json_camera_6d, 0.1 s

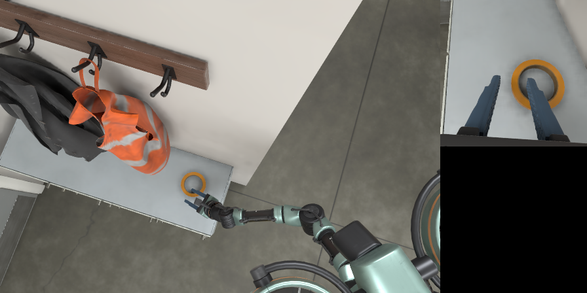R -118 201 1621, -60 -22 77, 52 -84 16, 40. Camera 1689, 0 -19 -98
{"arm": {"position": [-0.118, 0.201, 1.621], "rotation": [-0.614, -0.499, -0.611, 0.518, -0.839, 0.165], "gripper": 0.040}}

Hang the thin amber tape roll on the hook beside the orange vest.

{"arm": {"position": [-0.118, 0.203, 1.628], "rotation": [-0.614, -0.499, -0.611, 0.518, -0.839, 0.165], "gripper": 0.040}}
